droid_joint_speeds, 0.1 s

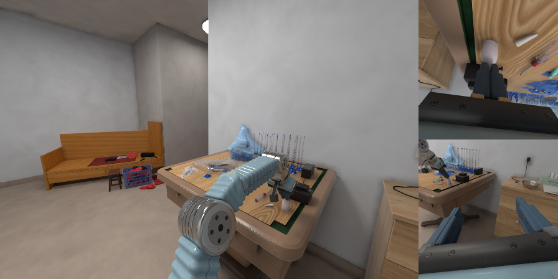R joints -18 -55 -11 134 20 27 116, 316 -256 170, 90 44 -7, 44 -86 26, 94. L joints -11 25 -6 62 -18 59 1, 681 257 70, 59 -4 -81, 6 100 0, 6. Torso joints 240. Camera 37 66 420, 69 70 -18, 71 -70 0

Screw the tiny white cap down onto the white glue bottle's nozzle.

[0.00, 0.00, 0.00, 0.00, 0.00, 0.00, 0.00, 0.00, -0.01, -0.02, 0.00, 0.03, -0.01, -0.01, 0.01, 0.54, 0.000]
